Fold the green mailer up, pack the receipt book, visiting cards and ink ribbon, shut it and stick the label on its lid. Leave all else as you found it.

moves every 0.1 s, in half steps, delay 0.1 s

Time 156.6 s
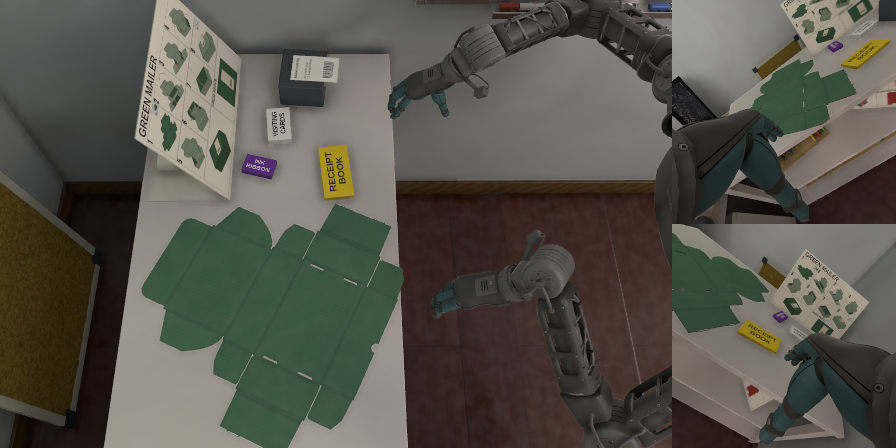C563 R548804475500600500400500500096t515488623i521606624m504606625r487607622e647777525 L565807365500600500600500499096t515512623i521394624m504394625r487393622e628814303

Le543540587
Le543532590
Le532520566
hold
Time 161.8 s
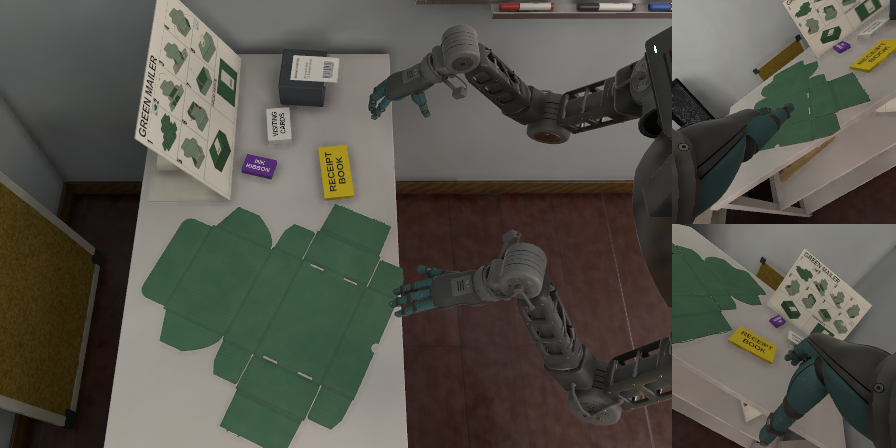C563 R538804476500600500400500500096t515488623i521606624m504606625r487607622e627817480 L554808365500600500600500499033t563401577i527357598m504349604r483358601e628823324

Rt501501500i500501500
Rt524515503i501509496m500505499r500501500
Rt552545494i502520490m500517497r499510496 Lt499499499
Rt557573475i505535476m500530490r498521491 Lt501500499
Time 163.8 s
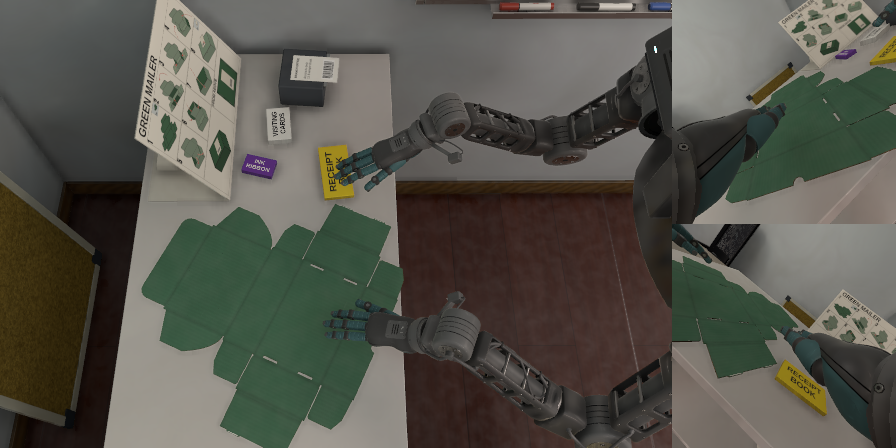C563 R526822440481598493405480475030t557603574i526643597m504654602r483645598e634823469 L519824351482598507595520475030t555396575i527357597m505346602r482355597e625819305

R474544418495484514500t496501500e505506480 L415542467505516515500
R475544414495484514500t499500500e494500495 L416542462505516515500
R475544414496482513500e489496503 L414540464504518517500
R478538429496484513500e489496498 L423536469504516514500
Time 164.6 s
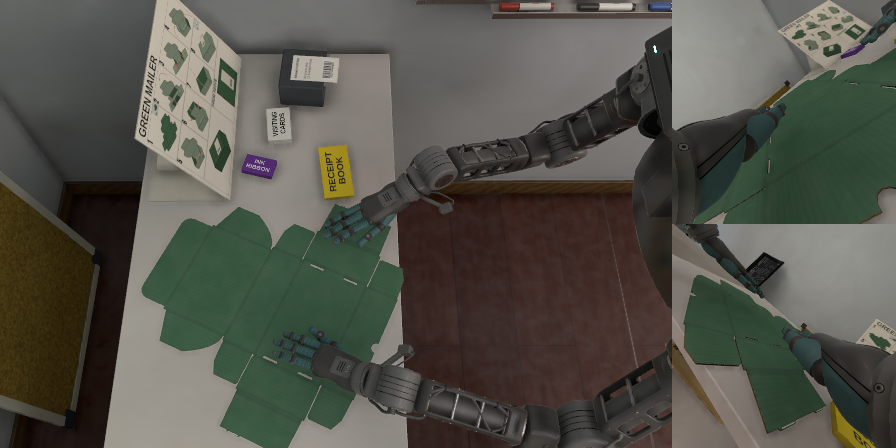C563 R518835415469594485415466460029t555604574i526643597m504654602r483645598e632823468 L493835340469594515585534461030t555396575i527357597m505346602r482355597e614811301

hold
hold
R500502500 L499502499
R501512501e500512500 L500514500e500514500
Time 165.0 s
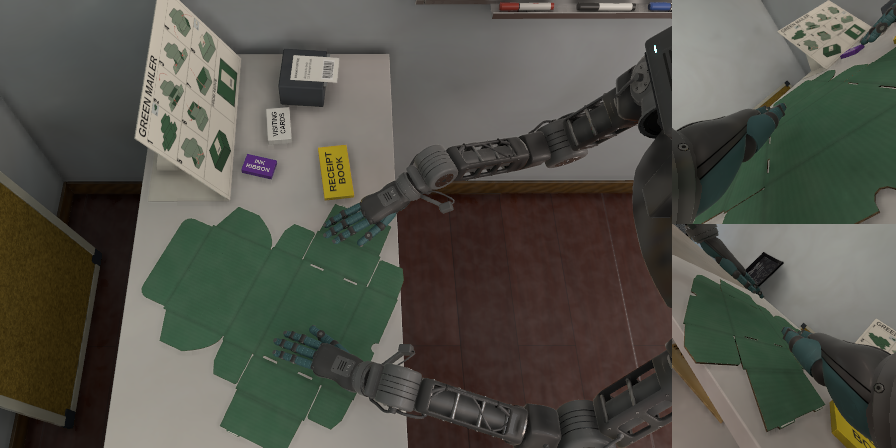C563 R518834416469594485415466460029t555604574i526643597m504654602r483645598e633823468 L493835341469594514585534461030t555396575i527357597m505346602r482355597e615811301

R500526500e499528499 L501526501e500528500
R500534500e499536499 L501534501e500538500
R500528500e499530499 L500526500e500530500
L499514499
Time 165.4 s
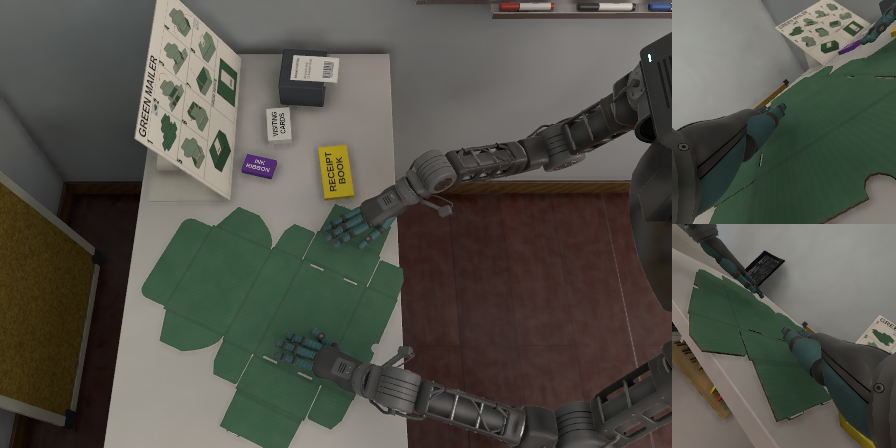C563 R518840416469594485415466460029t555604574i526643597m504654602r483645598e633828468 L493841341469594514585534461030t555396575i527357597m505346602r482355597e615816301

hold
hold
hold
hold
R500504500 L500504500
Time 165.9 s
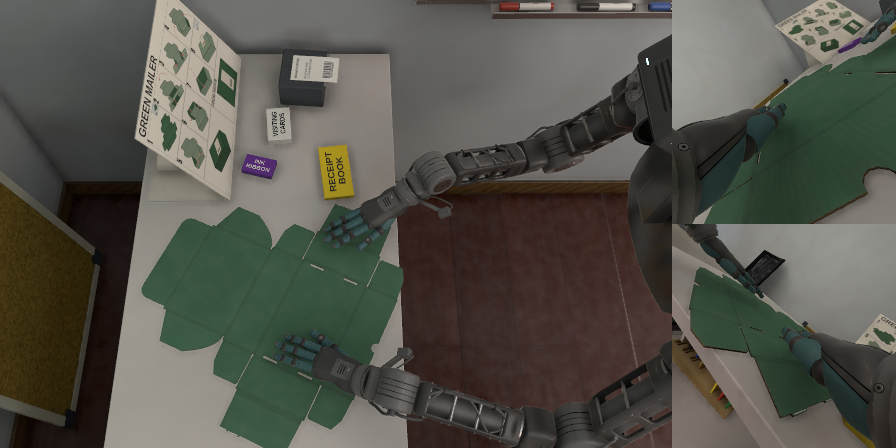C563 R518841416469594485415466460029t555604574i526643597m504654602r483645598e633830468 L493842341469594514585534461030t555396575i527357597m505346602r482355597e615818301

R500520500 L499518499
R497538500 L500534497
R499550501 L500546497
R500548500 L500546497
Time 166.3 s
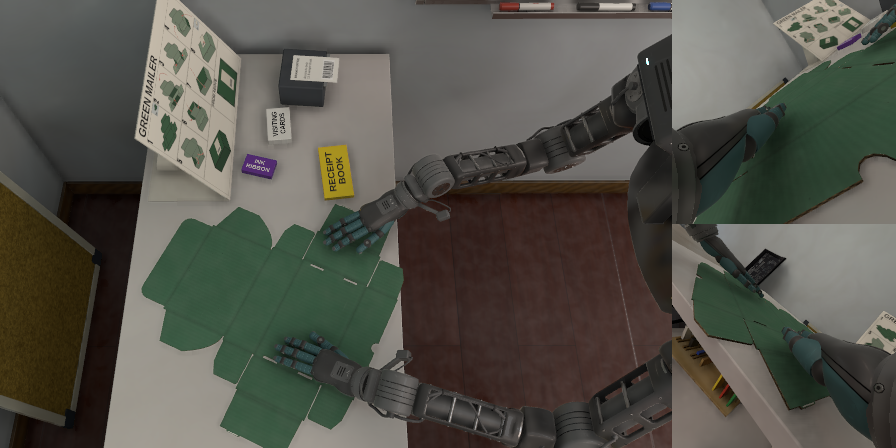C563 R518846416469594485415466460029t555604574i526643597m504654602r483645598e633830467 L493846340469594514585534461030t555396575i527357597m505346602r482355597e615818302

R500532500 L499528499
Rm500499501 Lm499501501
hold
Lm499503503
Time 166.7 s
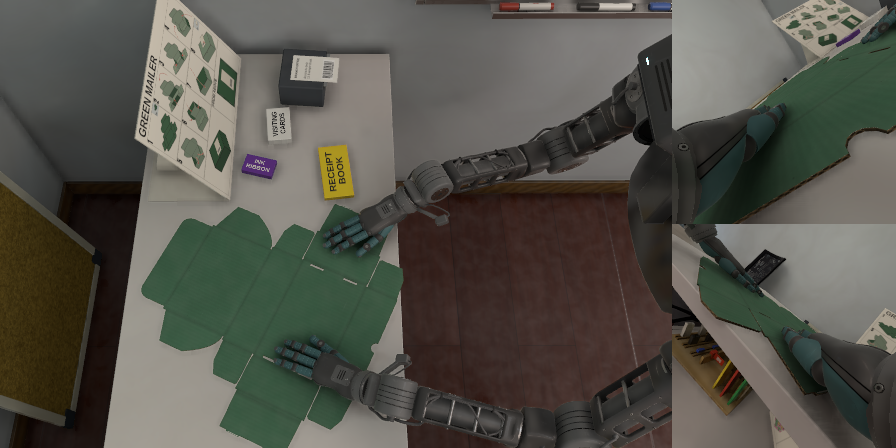C563 R518850416467593485416464461031t555604574i526645595m504656599r483646596e635830467 L492850340467593515585536461032t555396575i527355595m505344599r483353595e616819302

Ri501499502m500497504r500498502 Lm499504504
Ri501498503m500496505r499498503 L503510500i500502503m499504505r499502502
Rr499497503 Lm499503504r499502503
R517510502m500495505 L518510500i500503504m499504505r499503503
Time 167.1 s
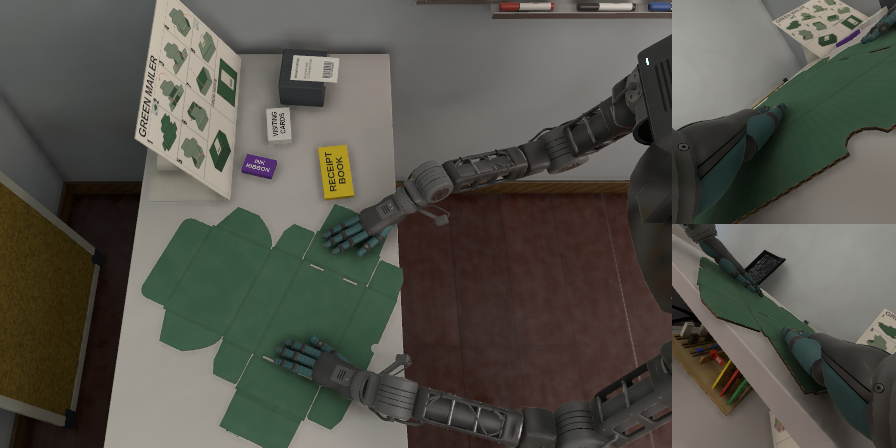C563 R518850416467593485416463461031t555604574i527645595m505656600r482646596e635830468 L492850340467593515585536461032t555396575i527355595m505344599r482353595e616819302

R544510507r500499501 L546510506m499505506
R567512515i500498503m500495505r500497503 L573510511m499506507r500504504
R579512520 L590514513
R575512521i500497504 L590514513r501503503
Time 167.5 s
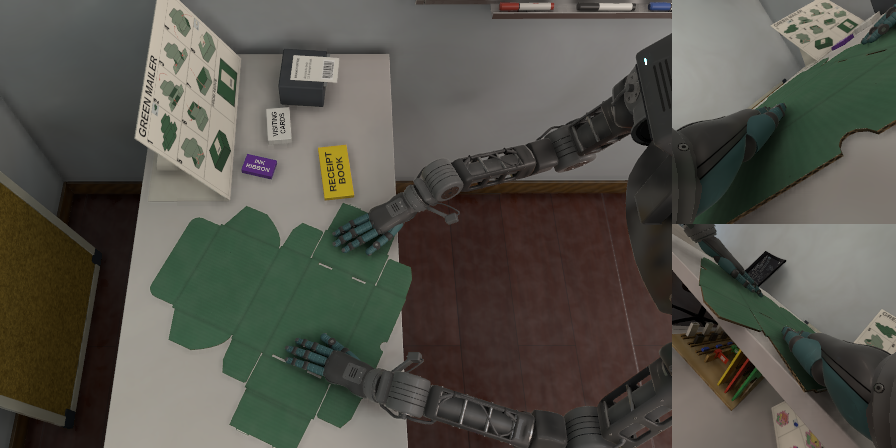C563 R525850417467593485416463461031t555604574i527645595m505655600r482646596e641831470 L500850341467593515585536461031t555396575i526356596m503345600r481355597e622822300

R565512523i500495505r500497504 L584514514m501506507
R559512524i499494506m499495506r500496504 L584514514
R557514527i499495504r500497504 L586514515m502507507r501504504
R551514530i499497503m499495506 L587514516i500503503m502506507
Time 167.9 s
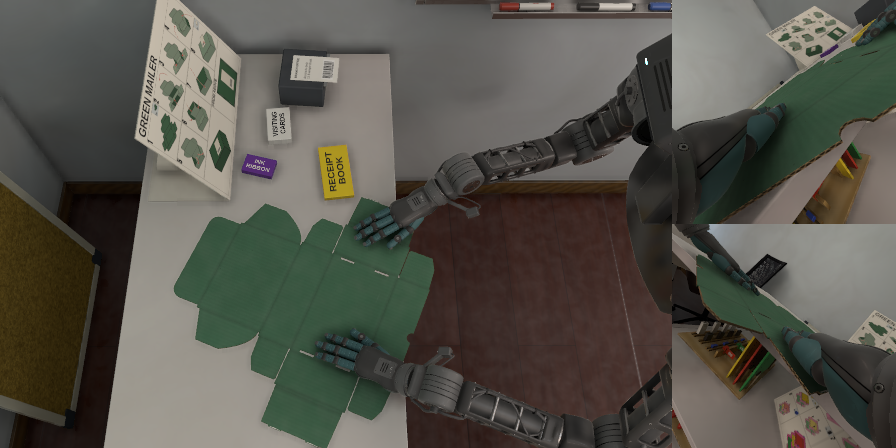C563 R536849421466593485416463460030t555604574i527644597m505654601r482645597e653831475 L515850344466593515584537461031t555396575i527356596m503345600r482355597e635826298

R543514533m499494507 L587514519m502507507r501504505
R536512535i499496504r501496504 L586514521i500503504
R526512537i499496504r501497504 L585514522r502504505
R518514537i499496504r501496504 L585514525m502507508r502503504
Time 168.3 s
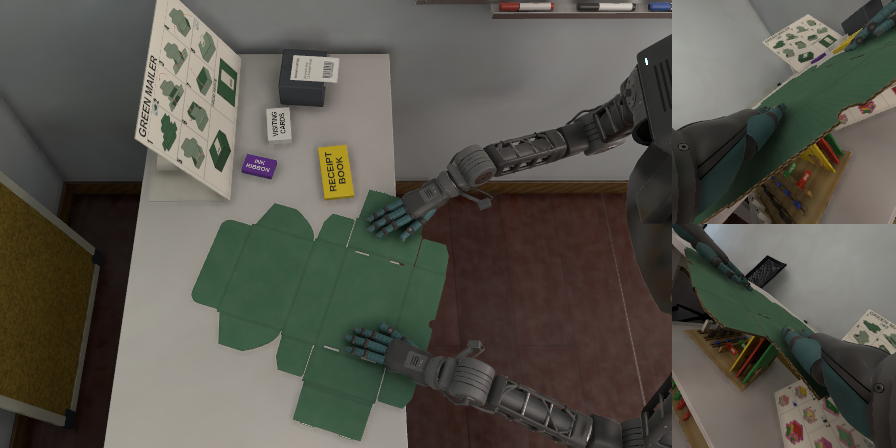C563 R543850427466593485416463460030t555604574i527643596m505654601r482645597e660830480 L530850348466593515584537461031t555396575i527356596m504346601r482355597e648828296

R506514538i499496505m498493507r500497503 L584514526
R502512531m497493507r499498502 L568514523i501503503
R501514523i498496505m496493507r499497503 L540514515m502508508r501503503
Ri498497504m496493507 L519514506i501503502r500504504
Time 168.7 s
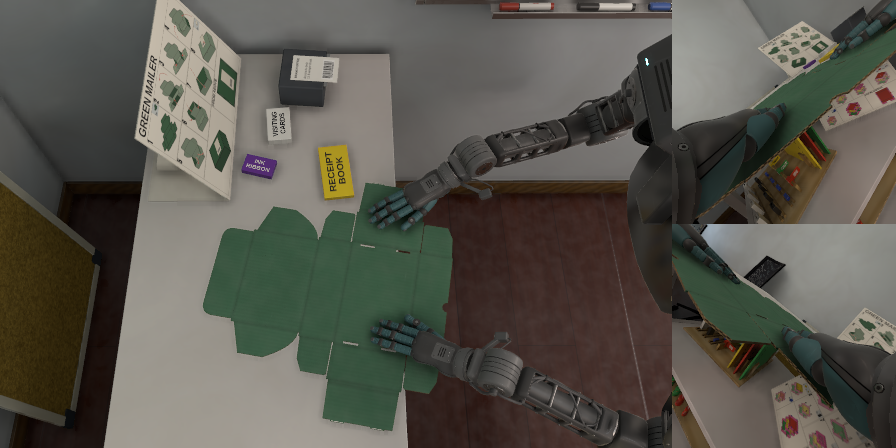C563 R543849432466593484417462460029t555604574i528643597m506654601r483645597e661827485 L543850352466593515584537461031t555396575i527356597m504346601r483355597e661829297

R503514505 Lr500503503
Rm496493507r499497503 Li501504503r500503504
Ri498497503m495493508 L513514504i500504504m502508509
R503512511i498498502 L527512508r500504504
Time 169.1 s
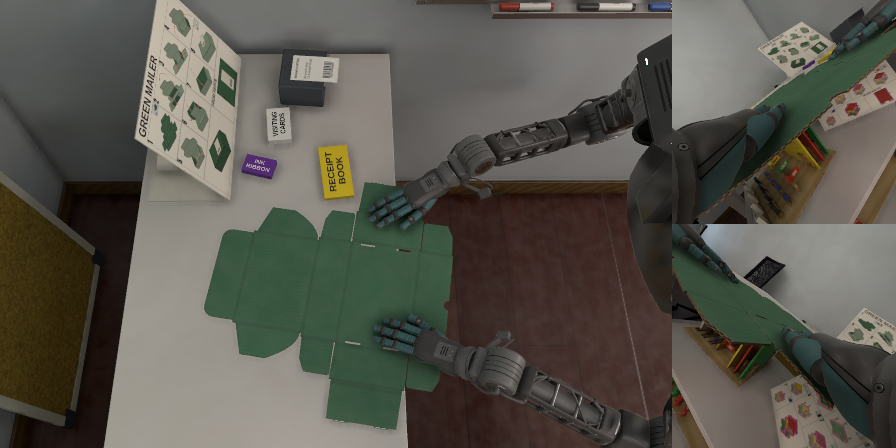C563 R543849432465593484417462459029t555604574i527643597m506653602r483644598e661827486 L544850352466593515584537461030t555396575i527357596m504346601r483354597e662829297

R504512517i498498503m495493507 L545512516r500503503
R504512520 L555512520i500504504
R502512518i499498502 L555514520i500504504r500503503
Ri499494505 L539514513
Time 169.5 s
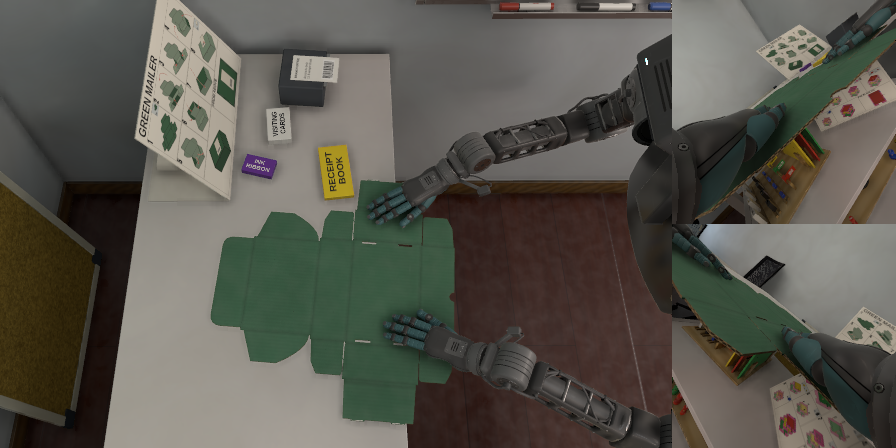C563 R542849434466593484417462459029t555604574i526643597m505653602r482644598e661827487 L550850355466593515584537461030t555396575i527358597m504346602r482355598e667828298

Ri499498502 Li500503504m503508508r501503503
Rm496494507
Ri500499500 Li500504505
Ri500499499m497495506r500499502 L511514502i500503504m503508508
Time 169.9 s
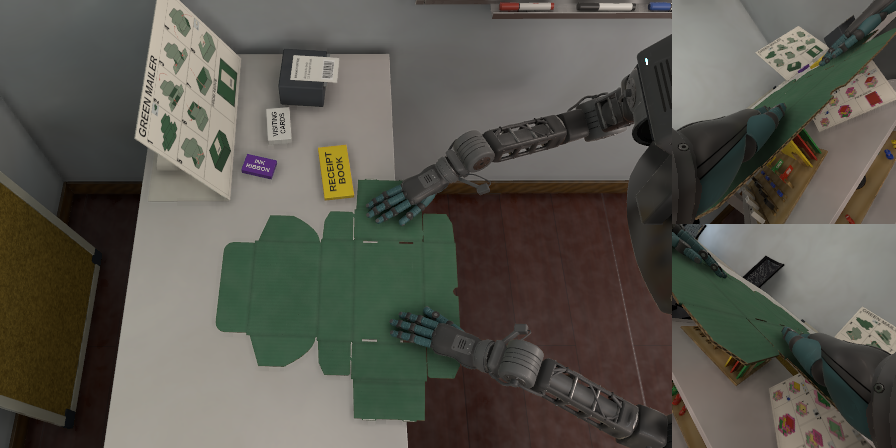C563 R542849435465592484417462460028t555604574i526642599m504653603r482643599e661826488 L553850356466593515585537461030t555396575i527357597m504346602r482356598e670828299

R505500507i500499499m497495505 L510496501i501502503
R506472505i500499499m497493507r500500501 L510466501
R499450499502502491500i500499498 L509448502498502496500r501502502
R489442485502500491500i500502496m500498501r500501498 L504448501501502501500i500499498m500502502r500498498
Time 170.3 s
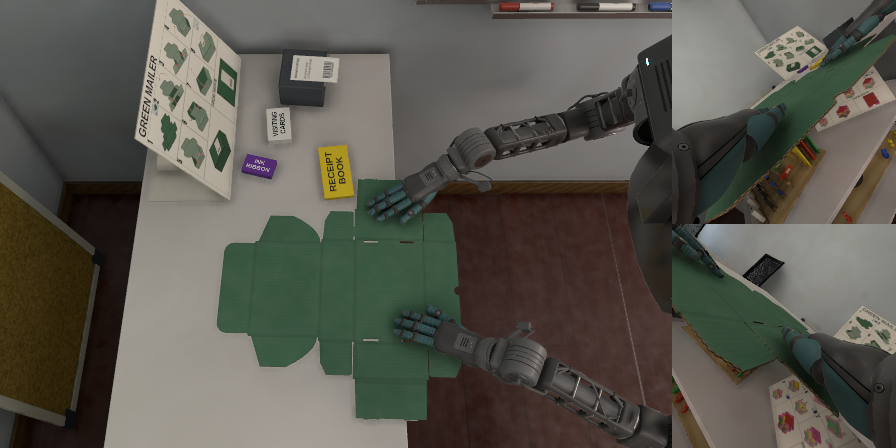C563 R543846436468593485416464460025t555604574i526640601m501648608r482643600e660826488 L555846356468594515585535461026t555396575i527359600m507353608r483358600e669828299

R477450466505496491500i501502496m503505495r500503496 L504460501505504507500i499498497m498495495
R467460447506492490500i501502499m503507493r500502498 L510468504506506511500m498493493
R459468434508490488500i500501499 L517474508509508516500i500498498r500499499
R456474429506490487500r500502498 L520476507514508520500i500499499
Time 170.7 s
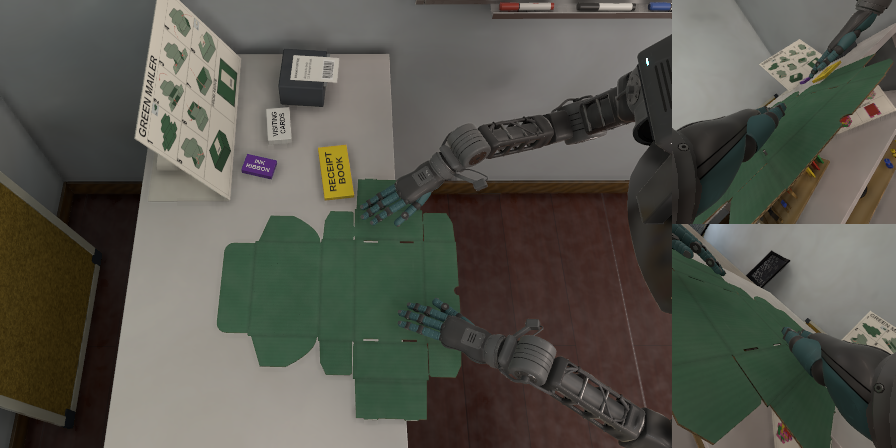C563 R538836428474596487415471456029t555604574i527643597m503652603r482645598e649827485 L556838357463591519582541459029t555396575i527357597m505348604r483356598e669827296

R455476427506490487500r500502497 L525480509517510526500
R456478426508490488500i500501500 L528482511519512530500
R455480427508490488500i500500501 L529486513519514530500
R456480429508490488500i500500501r500501498 L525490511519514527500
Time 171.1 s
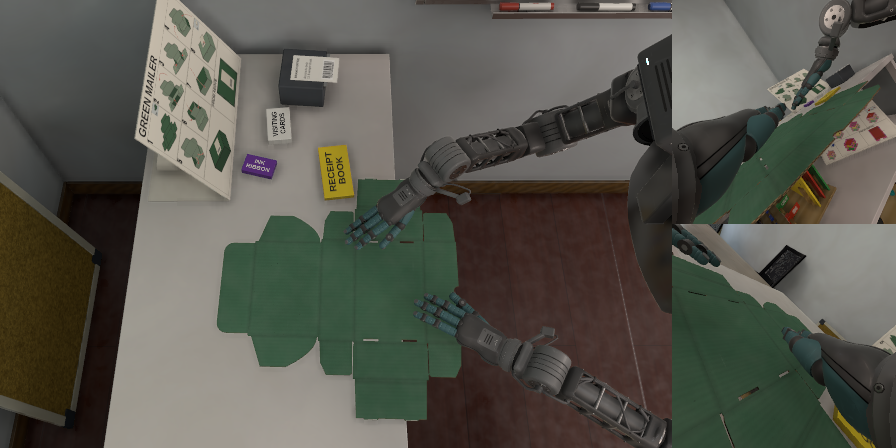C563 R530832413484598491416481449030t555604574i526644596m504653602r482644598e629826476 L560833359449580532569560460030t555396575i527356597m505347602r483355598e678822290

R455478427508490488500r500501498 L522492512516512525500
R456478426508490488500r500501498e414458452 L520492510516510525500
R455478427506490487500e409442470 L522492512517510523500
R455480430506490487500i500500499e410430478 L520494510517512523500
